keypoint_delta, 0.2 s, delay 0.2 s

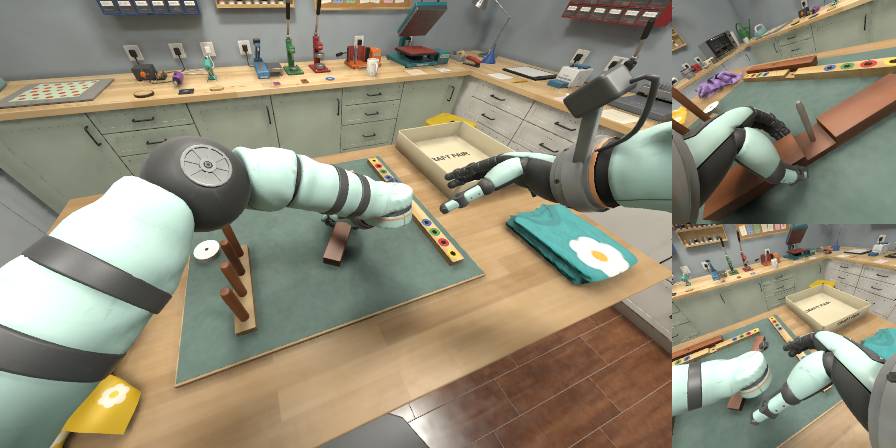R 162 195 244, -71 67 21, 46 21 86, 81, tips 13 -10 103, 20 89 104, 5 90 105. L 25 425 394, 10 93 35, 96 0 -28, 48, tips 13 -8 105, 20 -69 105, 5 -69 105. Base. Head -5 37. Camera 457, 1 73 68, 100 -1 0

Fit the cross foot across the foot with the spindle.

R498500501503502505502501496t500505501i500492501m500494500 L500492500505499499495499502t500502500i500497500m500497500 B500500500 E500499
